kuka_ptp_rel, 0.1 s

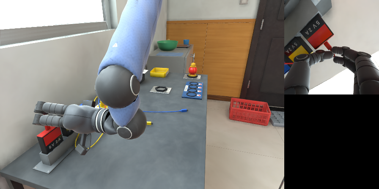R joints 79 -1 -128 88 -60 -93 140, 863 118 141, 99 -1 -12, 9 74 66, 0, tips 0 -6 158, 15 9 160, -15 16 159. Torso joints 863. Base. Camera 456 441 397, 31 -86 -40, -95 -32 -3

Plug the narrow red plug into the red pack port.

GRIP(6.5)
SET_thumb({thumb_x 0.0, thumb_y -6.0, thumb_z 1.0})
SET_index({index_x 0.0, index_y 5.0, index_z 0.5})
SET_middle({middle_x 0.0, middle_y 2.0, middle_z 1.2})
